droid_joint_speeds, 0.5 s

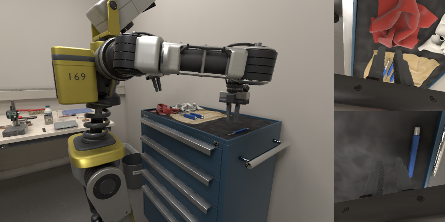R joints 83 44 -83 89 -95 91 30, 496 -230 441, 0 0 -100, 24 -97 0, 19. L joints 124 66 -114 118 -77 76 -37, 410 248 547, 19 -16 -97, 98 8 18, 16. Torso joints 484. Base. Camera -117 -626 614, 55 81 -20, 83 -56 0

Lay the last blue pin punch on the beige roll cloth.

[-0.03, 0.20, 0.03, 0.03, 0.00, -0.02, 0.27, 0.82, 0.00, 0.00, 0.00, 0.00, 0.00, 0.00, 0.00, 0.86, 0.000, 0.000, 0.000, 0.000]
